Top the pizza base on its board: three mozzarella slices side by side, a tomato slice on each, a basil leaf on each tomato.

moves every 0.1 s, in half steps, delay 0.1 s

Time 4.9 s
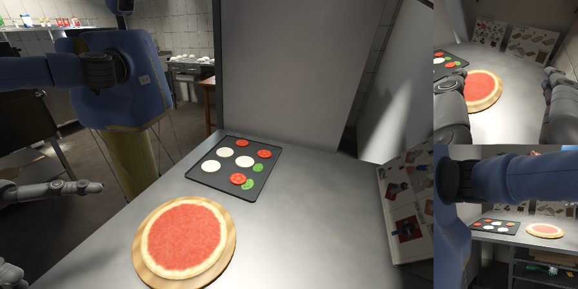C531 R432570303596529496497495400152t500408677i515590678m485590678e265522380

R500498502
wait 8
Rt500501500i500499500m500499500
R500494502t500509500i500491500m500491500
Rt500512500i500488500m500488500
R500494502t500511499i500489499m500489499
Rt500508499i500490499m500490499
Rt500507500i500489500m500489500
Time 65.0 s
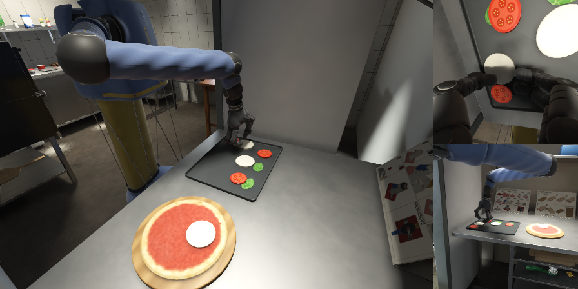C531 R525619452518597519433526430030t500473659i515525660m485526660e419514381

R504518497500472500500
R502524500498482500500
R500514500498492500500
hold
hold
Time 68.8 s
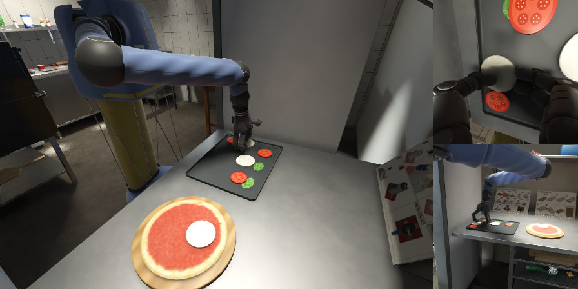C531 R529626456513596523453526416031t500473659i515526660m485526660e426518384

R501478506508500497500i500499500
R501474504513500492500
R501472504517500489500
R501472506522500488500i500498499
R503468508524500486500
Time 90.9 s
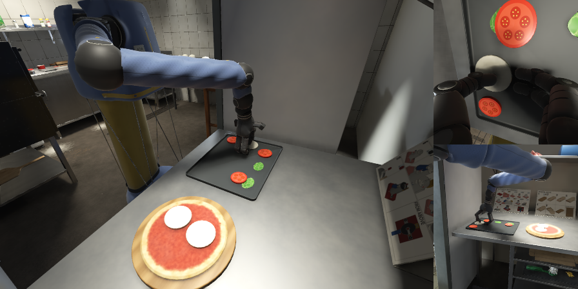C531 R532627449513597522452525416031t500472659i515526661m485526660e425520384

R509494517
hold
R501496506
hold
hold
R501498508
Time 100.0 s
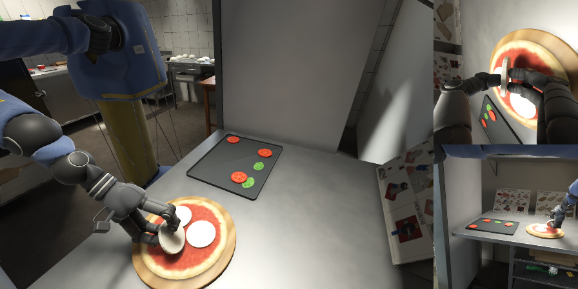C531 R467610325569572488429569513007t500483658i515513660m485514660e314504374

R502520502500498500500
R500518502
R494508501
R494500503i500500499m500499500
R497494505t500498500i500503500m500503500
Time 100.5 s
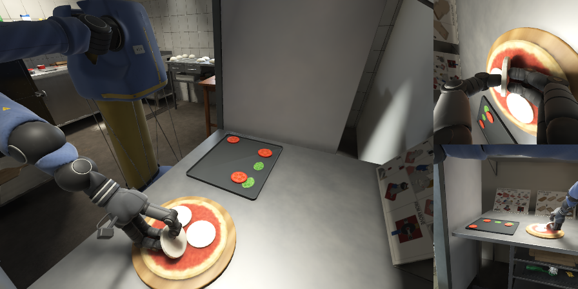C531 R468615325569572489429569512007t500483658i515513660m485513660e316505373

R497490505t500496500i500506500m500506500
R494488503501500504500m500505500
R490488504501500508500t500494500i500507500m500507500
R486492504502500510500t500497500i500503500m500503500
R486502504502500514500t500495500i500506500m500506500
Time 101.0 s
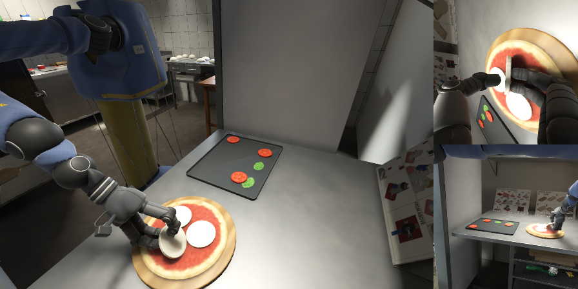C531 R466613325567574489427567512018t500479658i515519660m485519660e315504374

R488510504503500520500t500497500i500503500m500503500
R495516505504500526500t500494500i500506500m500506500
R499514504504500528500t500497500i500503500m500503500
R500514502505500530500t500495501i500505500m500505500
R500512502504500528500t500497501i500503500m500502500e568526483
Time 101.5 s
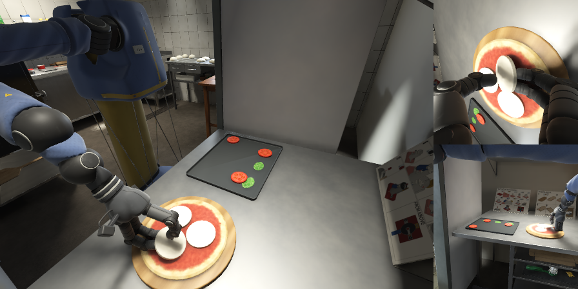C531 R464617326552585492416553514032t500472658i515526660m485527660e322508372

R501512504504500526500t500495500i500505500m500505500e570520483
R498508502504500526500
R493504505503500522500
R487498506500500514500
R479498505499500508500
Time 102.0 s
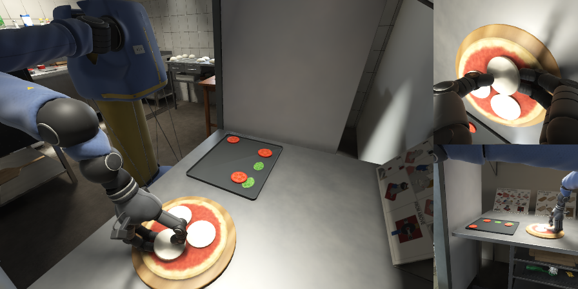C531 R463621326534594496407534515042t500467658i515532660m485532660e335513369

R477492506
R477490506500500498500
R479490505499500496500
R487492506
hold
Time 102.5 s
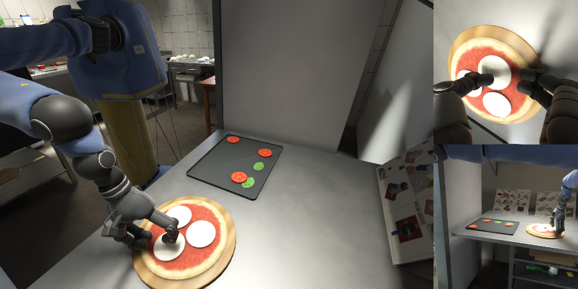C531 R457620327531595495406531515043t500467658i515532660m485532660e331511369

hold
hold
hold
hold
R496496501
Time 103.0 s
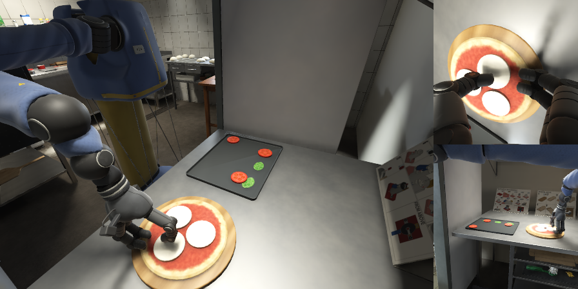C531 R456620327531595495406531515043t500467658i515532660m485532660e331511370

hold
hold
hold
R501474506500500498500t500507501i500495500m500495500
R508452513499502494500
R520436525497504484500t500506500i500495500m500495500
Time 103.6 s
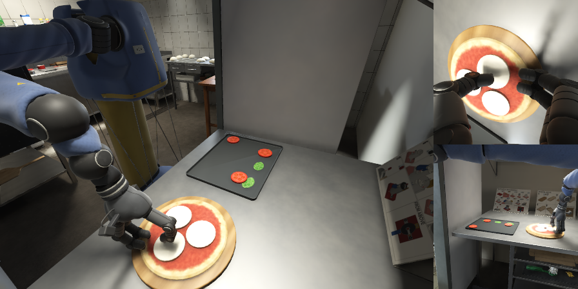C531 R456619327531595495406532515041t500468659i515531660m485531660e330511370

R533434539496506474500t500499500i500499500m500499500
R536442545493508469500t500499499i500499499m500499499
R538454547493510467500t500500499i500497500m500497500
R540464548492510465500t500500499i500499500m500498500
R542468550490512465500t500501500i500498500m500498500
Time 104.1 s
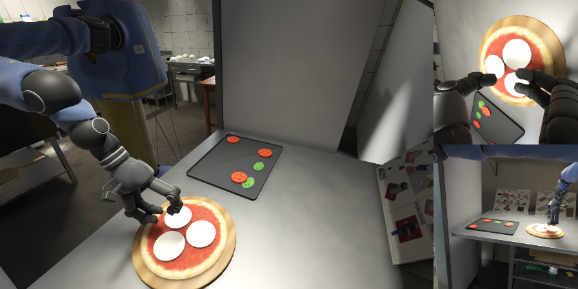C531 R465604336550586488417552519032t500472658i515527660m485527660e318505373

R548472557490514465500
R553476564491514467500t500501500
R562480571492516475500
R567486576495518483500t500501500i500499500m500498500
R574492579496520490500m500499500
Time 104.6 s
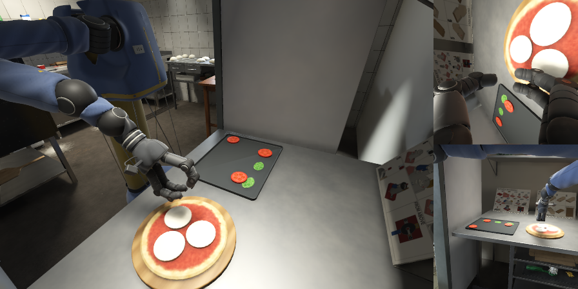C531 R477597349568569475435573523029t500473658i515525660m485525660e314504374

R571498576500520498500
R573504575503518506500m500501500
R570508572508518513500e626542480
R560512561512516522500e637536482
R553510550517512528500e640524490
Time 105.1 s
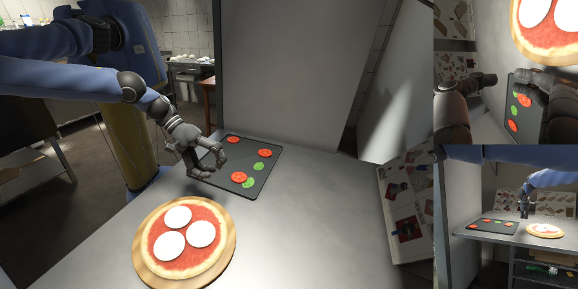C531 R498598370563568464442573536028t500474658i515524660m485524660e339515368

R543514538519510531500e631520495
R535512531519510531500
R531514529521510531500
R527516528521508531500
R525518526521506531500e605492513
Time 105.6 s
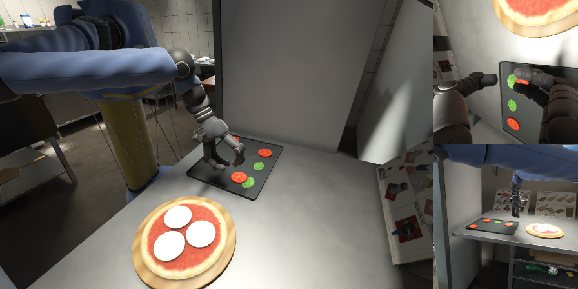C531 R509603381540587472430549552028t500474658i515524660m485525660e372520368

R522520525521506531500e602482516
R522518521523506531500e598474519
R520520521523506529500e593478522
R520522521523506529500e591480526
R518526523523504529500e598472531
